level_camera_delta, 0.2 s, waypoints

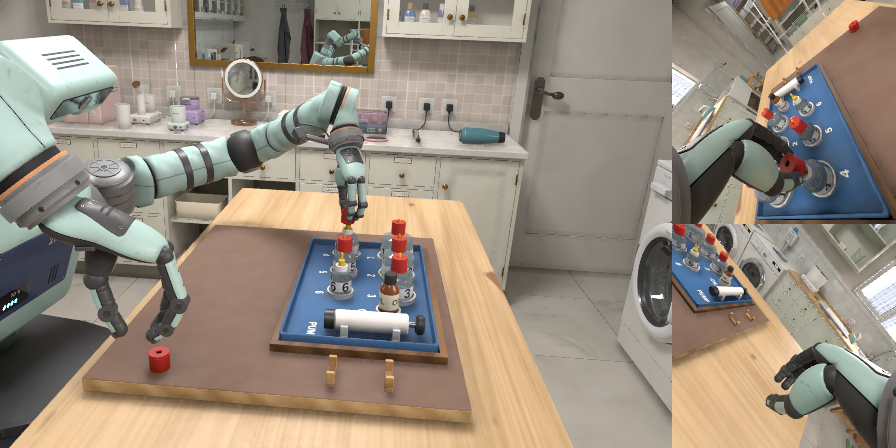R -155 238 412, 0 100 0, 100 0 7, 17, tips 12 25 104, 18 54 105, 3 54 105. L 34 312 956, 0 100 0, -38 0 92, 19, tips 13 -23 104, 18 -55 105, 3 -53 106. Base. Camera 425, 1 33 94, 100 -4 0

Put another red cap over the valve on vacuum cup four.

R500500500t500500500i500500500m500500500 L500511500500500500484t500492498i500505499m500503499 B500500500
